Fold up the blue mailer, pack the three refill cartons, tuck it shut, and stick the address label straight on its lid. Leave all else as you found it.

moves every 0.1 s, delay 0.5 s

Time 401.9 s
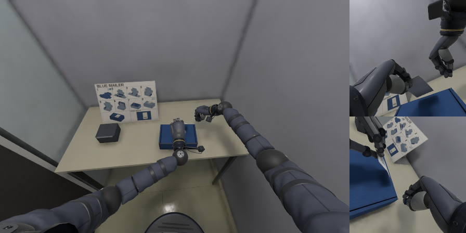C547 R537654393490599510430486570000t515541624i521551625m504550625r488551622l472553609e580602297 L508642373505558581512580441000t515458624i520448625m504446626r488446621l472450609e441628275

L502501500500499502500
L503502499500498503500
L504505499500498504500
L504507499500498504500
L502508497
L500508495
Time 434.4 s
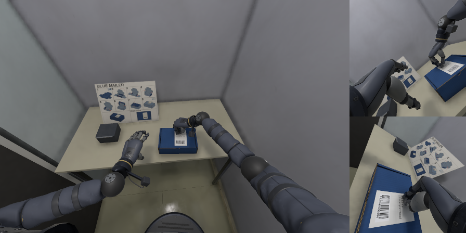C547 R504664374487599506410486541000t514541623i522549625m504549625r488551622l473553609e569609295 L462635334513578561484562423096t515512623i521397625m504394625r488393622l472397603e378602254

R511484500500504500500t502510497i499497498
R506492500t502511497i499496498m500498499
Rt503513496i499495498
Rt502509497i500497498
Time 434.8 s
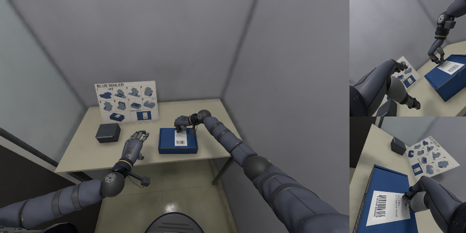C547 R506659374488599506411486544000t514541623i522548625m504548625r487549622l472551609e571609294 L462635334513579561484562423096t515512623i521396625m504394625r488393622l472397603e378602254

Rt502502499i501501500m500500501
R500499500t502501499m500500501
R501499500t501500500i500503501m500501501r500501500l500501500
R505497497500502500500t500486503i501516504m499516503r499514503l497512503
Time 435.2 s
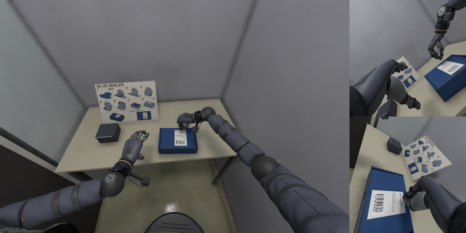C547 R510654374488599507413486548000t513542623i521548625m504549625r487551622l472553609e577607294 L462635334513578561484562423096t515512623i521396625m504394625r488393622l472397603e378602254

R510494494501504501500t500462503i503540504m499537504r499538504l496534501
R516491490501505501500t501449499i501548500m500552499r499550500l499545494
R520489487500506501500t501459496i499542495r501539497l502534492
R522488486500507501500l503517493
R522489486501508501500m501508498r501509498l502507496
